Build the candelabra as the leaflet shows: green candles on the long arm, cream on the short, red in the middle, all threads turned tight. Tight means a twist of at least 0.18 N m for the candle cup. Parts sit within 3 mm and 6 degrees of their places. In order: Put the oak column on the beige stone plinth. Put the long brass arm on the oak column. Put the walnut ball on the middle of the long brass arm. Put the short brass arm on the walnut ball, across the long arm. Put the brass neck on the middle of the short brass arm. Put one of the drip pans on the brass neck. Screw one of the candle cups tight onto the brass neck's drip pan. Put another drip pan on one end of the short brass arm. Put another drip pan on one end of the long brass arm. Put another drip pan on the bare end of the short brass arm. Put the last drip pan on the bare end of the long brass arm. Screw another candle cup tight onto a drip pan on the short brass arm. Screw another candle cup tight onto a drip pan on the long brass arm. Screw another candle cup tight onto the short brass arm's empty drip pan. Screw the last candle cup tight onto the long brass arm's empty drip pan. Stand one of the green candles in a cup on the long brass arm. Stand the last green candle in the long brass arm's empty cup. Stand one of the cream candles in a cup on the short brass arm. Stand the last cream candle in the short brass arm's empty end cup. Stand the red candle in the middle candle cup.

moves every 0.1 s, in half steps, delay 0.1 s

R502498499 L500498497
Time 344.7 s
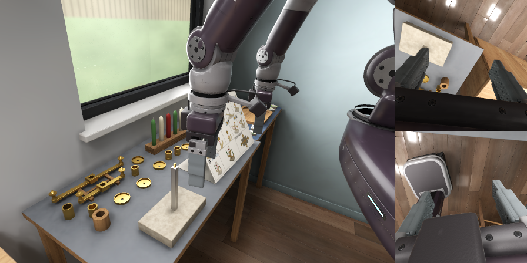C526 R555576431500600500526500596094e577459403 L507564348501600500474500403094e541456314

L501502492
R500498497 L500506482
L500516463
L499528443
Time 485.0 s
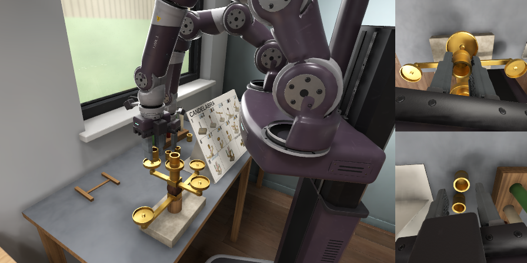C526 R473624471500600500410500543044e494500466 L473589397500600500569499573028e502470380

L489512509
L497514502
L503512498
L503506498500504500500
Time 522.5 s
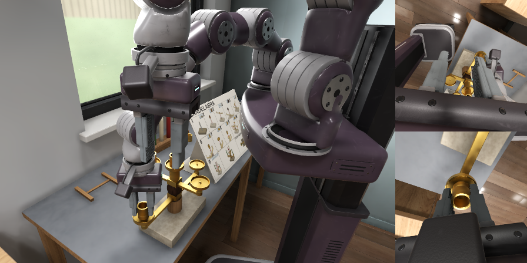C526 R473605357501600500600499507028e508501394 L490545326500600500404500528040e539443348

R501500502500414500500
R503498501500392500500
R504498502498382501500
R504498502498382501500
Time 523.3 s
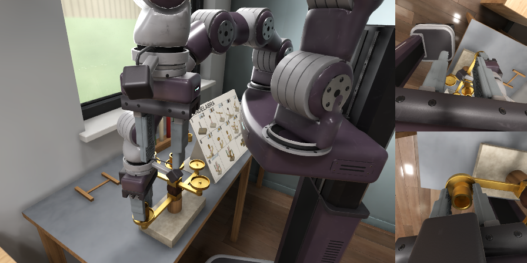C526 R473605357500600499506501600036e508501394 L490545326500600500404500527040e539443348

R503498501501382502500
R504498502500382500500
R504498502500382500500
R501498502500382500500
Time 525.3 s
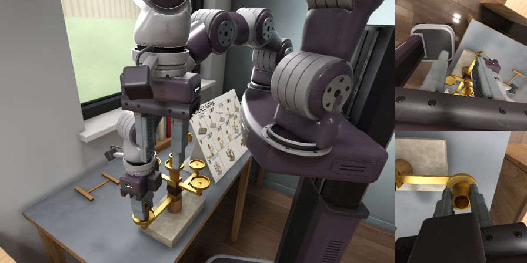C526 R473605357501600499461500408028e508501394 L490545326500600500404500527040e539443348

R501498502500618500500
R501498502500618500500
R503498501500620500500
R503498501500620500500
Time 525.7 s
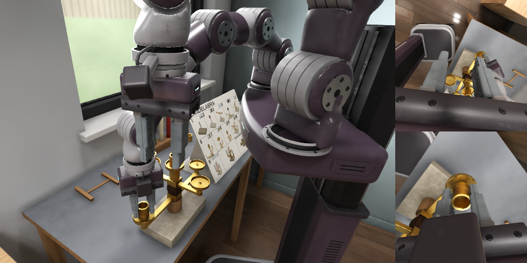C526 R473605357500600499405500470028e508501394 L490545326500600500404500527040e539443348

R503498501500618500500
R503498501500618500500
R503498501500618500500
R503498501500618500500
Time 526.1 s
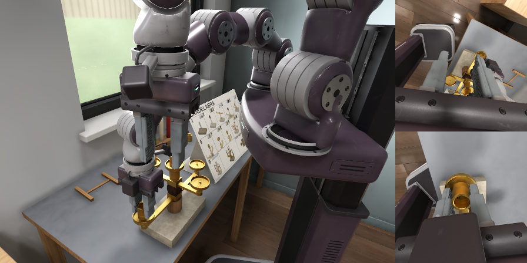C526 R473605357500600499416501554028e508501394 L490545326500600500404500528040e539443348

R503498501500618500500
R503498501500620500500
R503498501500620500500
R503498501498618501500
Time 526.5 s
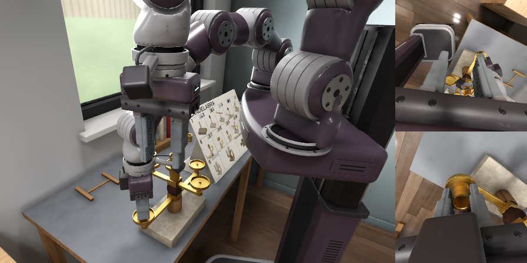C526 R473605357500600500486500599028e508501394 L490545326500600500404500528040e539443348

R503498501498618501500
R503498501498620501500
R503498501498620501500
R503498501498614501500
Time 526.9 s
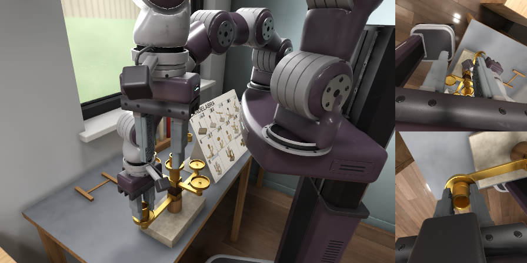C526 R473605357501600500567500574028e508501394 L490545326500600500404500527040e539443348

R503498501498596501500
R501498502498568501510
R501498502498516501508
R501498502498462501500
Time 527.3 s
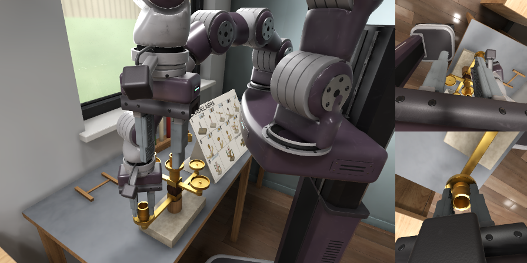C526 R473605357501600500599499515030e508501394 L490545326500600500404500527040e539443348

R503500501500418500500
R503498501500392500500
R501498502500382500500
R501498502500382500500
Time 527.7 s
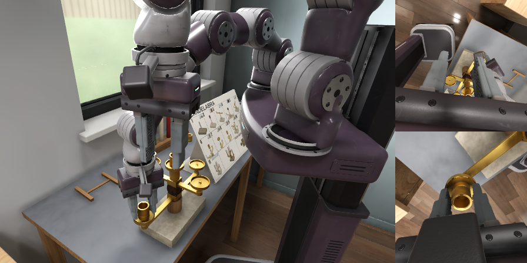C526 R473606357501600499580500560036e508501394 L490545326500600500404500527040e539443348

R501498502500382500500
R504498502500380500500
R504498502500380500500
R503498501500382500500
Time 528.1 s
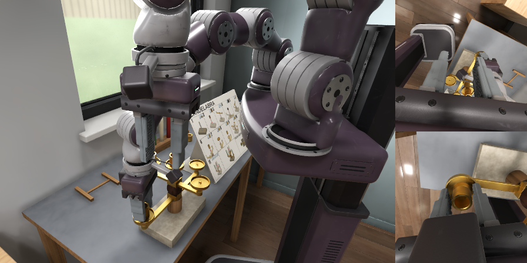C526 R473606357501600499506501600036e508501394 L490545326500600500404500527040e539443348

R501498502500382500500
R501498502500382500500
R501498502500382500500
R501498502500380500500
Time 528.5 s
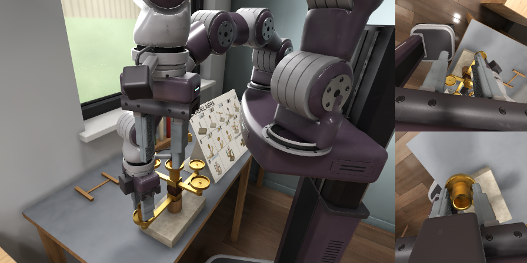C526 R473606357501600499428501569036e508501394 L490545326500600500404500527040e539443348

R504498502498380501500
R504498502498382501500
R501498502501382502500
R501498502501382502500
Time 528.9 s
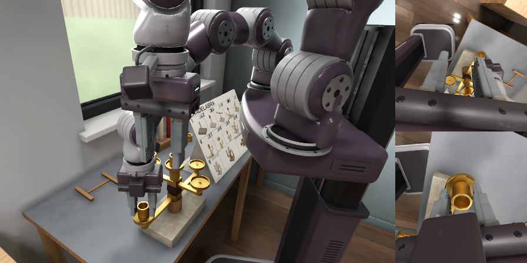C526 R473606357501600499401501489036e508501394 L490545326500600500404500527040e539443348

R503498501500382500500
R503498501500380500500
R501498502500380500500
R502498503500384500500
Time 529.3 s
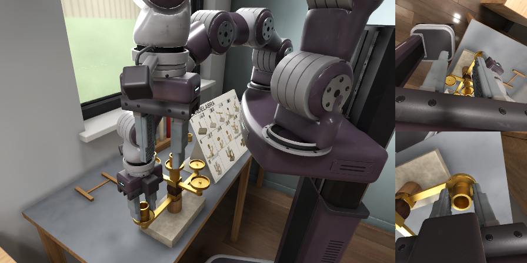C526 R473606357501600499444500417036e508501394 L490545326500600500404500527040e539443348

R502498503498404501500
R501498502498428501500
R503498501500460500500
R503498501500486500500
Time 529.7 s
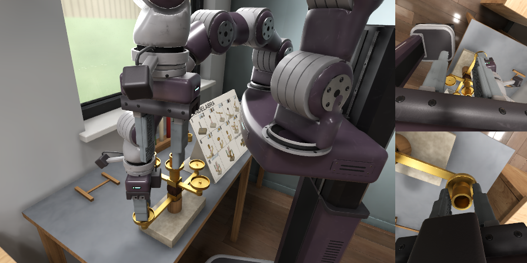C526 R473606357501600499511499401036e508501394 L490545326500600500404500527040e539443348

hold
hold
R501498502500528500483
R501498502500558500500
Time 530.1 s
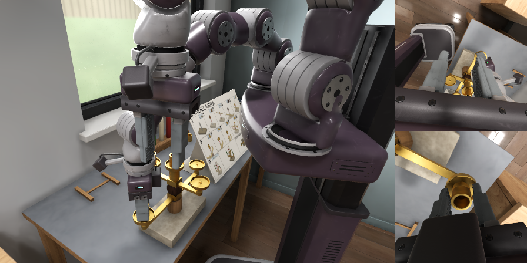C526 R473606357501600499518499402036e508501394 L490545326500600500404500527040e539443348

R501498502500586500500
R501498502500606500500
R501498502500616500500
R503498501500618500500
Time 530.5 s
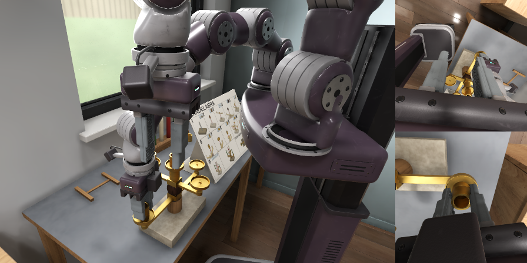C526 R473606357501600499461500408028e508501394 L490545326500600500404500527040e539443348

R503498501500618500500
R503498501500620500500
R503498501500620500500
R501498502500618500500
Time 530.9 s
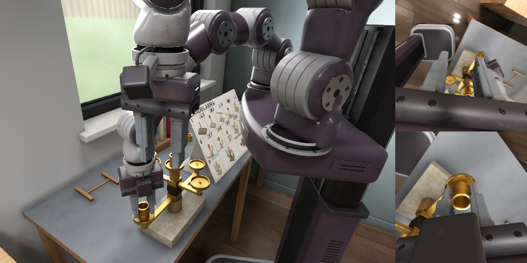C526 R473606357500600499405500470028e508501394 L490545326500600500404500527040e539443348

R501498502500618500500
R501498502500618500500
R501498502500620500500
R501498502500620500500
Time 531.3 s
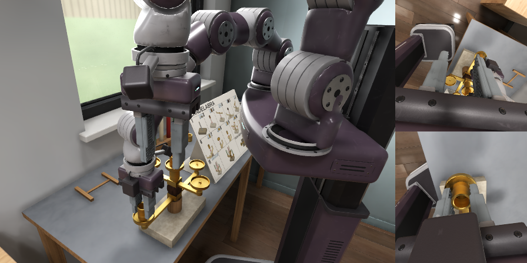C526 R473606357500600499415501553028e508501394 L490545326500600500404500527040e539443348

R501498502500618500500
R501498502500618500500
R501498502500618500500
R501498502500618500500
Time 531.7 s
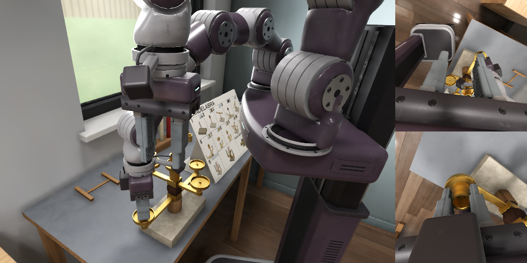C526 R473606357500600500486500599028e508501394 L490545326500600500404500527040e539443348

R501498502498620501500
R501498502498620501500
R503498501498618501500
R503498501500616500500
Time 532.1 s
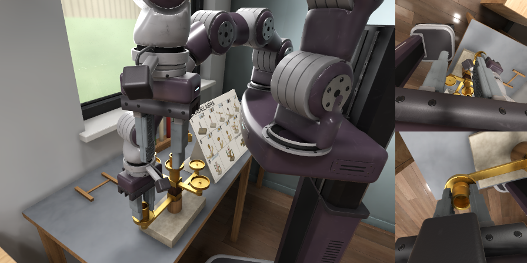C526 R473606357500600500566500575028e508501394 L490545326500600500404500527040e539443348

R503498501499600498500
R503498501498578501500
R502498503501544502500
R502500503500518500500
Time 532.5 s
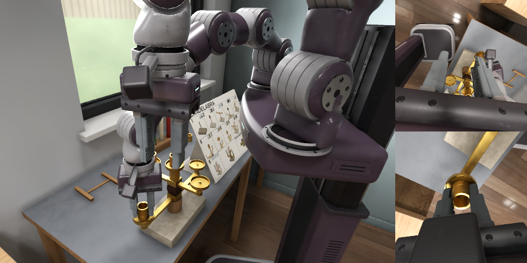C526 R473606357500600499599500515028e508501394 L490545326500600500404500527040e539443348

hold
hold
R504498502500504500512
hold
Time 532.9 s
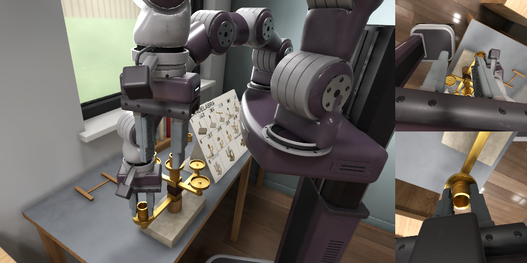C526 R472606357500600499600500508028e508501394 L490545326500600500404500527040e539443348

hold
R501498502
R501494502500500500500
R505468504
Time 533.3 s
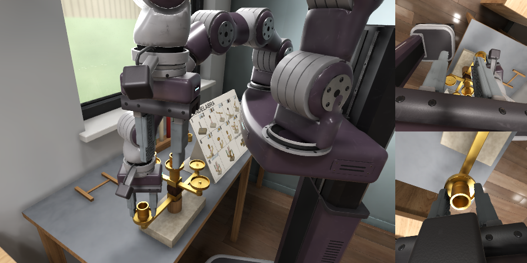C526 R473606357500600499600500507040e508501394 L490545326500600500404500528040e539443348

R512440512
R532426530
R551424549 L504498502
R562424561
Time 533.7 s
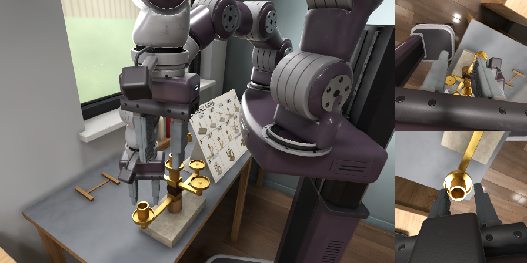C526 R475596360500600499600500507040e511491397 L490545326500600500404500527040e539443348

R566426563
R566426563
R566426563
R563430562
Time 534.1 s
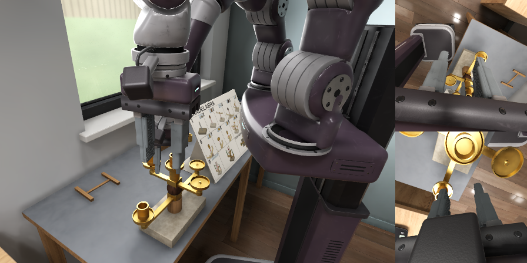C526 R488581372499600498600501507040e521471406 L490545326500600500404500528040e539443347

R558434558
R546450545
R530468531
R516484516
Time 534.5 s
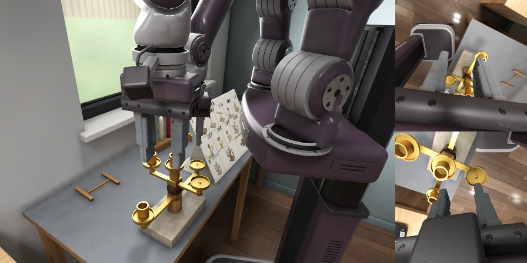C526 R499568383499600499600501507040e531458417 L490545326500600500404500528040e539443347

hold
hold
hold
hold
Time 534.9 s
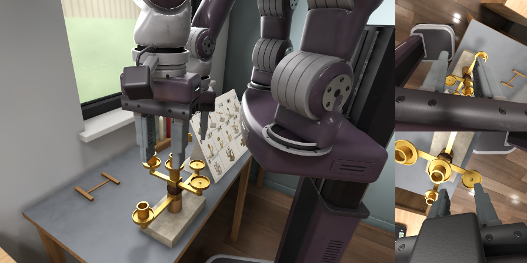C526 R501566385500600499600500507040e533456418 L490545326500600500404500527040e539443347

hold
B500500498
B500500490
B500500479
B500500468
